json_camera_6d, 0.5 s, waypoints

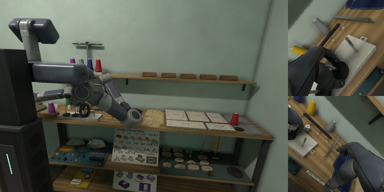R -268 55 1099, -4 95 32, -5 -32 95, 96, tips 15 -12 123, 21 106 124, 4 106 125, -13 107 122, -28 104 102. L -483 152 1211, -2 96 28, -45 24 -86, 48, tips 15 -10 124, 24 -73 126, 6 -73 125, -10 -43 56, -22 -41 51. Base. Camera 522, 3 -96 -27
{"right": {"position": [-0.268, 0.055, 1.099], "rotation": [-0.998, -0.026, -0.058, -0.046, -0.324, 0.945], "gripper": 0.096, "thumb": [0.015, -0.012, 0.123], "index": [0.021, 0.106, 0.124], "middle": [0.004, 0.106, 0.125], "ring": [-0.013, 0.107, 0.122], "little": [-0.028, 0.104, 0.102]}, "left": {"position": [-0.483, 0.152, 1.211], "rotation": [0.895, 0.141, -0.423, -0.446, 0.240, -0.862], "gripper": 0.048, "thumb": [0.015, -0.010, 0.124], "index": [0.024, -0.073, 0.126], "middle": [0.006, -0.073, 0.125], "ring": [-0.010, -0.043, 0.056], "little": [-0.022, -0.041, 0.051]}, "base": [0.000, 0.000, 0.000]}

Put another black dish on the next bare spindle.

{"right": {"position": [-0.322, 0.024, 1.110], "rotation": [-0.995, -0.054, 0.084, 0.096, -0.264, 0.960], "gripper": 0.096, "thumb": [0.015, -0.012, 0.123], "index": [0.021, 0.106, 0.124], "middle": [0.004, 0.106, 0.125], "ring": [-0.013, 0.107, 0.122], "little": [-0.028, 0.104, 0.102]}, "left": {"position": [-0.501, 0.114, 1.199], "rotation": [0.916, 0.127, -0.380, -0.400, 0.243, -0.883], "gripper": 0.066, "thumb": [0.015, -0.001, 0.124], "index": [0.024, -0.086, 0.126], "middle": [0.006, -0.086, 0.125], "ring": [-0.010, -0.041, 0.058], "little": [-0.021, -0.040, 0.053]}, "base": [0.000, 0.000, 0.000]}
